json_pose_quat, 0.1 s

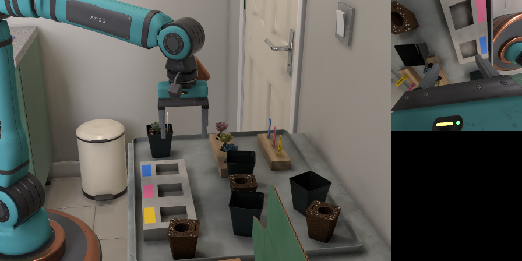R 538 -305 137, 0 0 -100, -100 9 0, 85. Camera 395 -1440 651, 14 90 -41, 99 -15 -1
{"arm": {"position": [0.538, -0.305, 0.137], "rotation": [0.001, 0.674, -0.739, 0.002], "gripper": 0.085}}

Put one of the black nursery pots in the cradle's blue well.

{"arm": {"position": [0.603, -0.325, 0.138], "rotation": [0.002, 0.644, -0.765, 0.001]}}
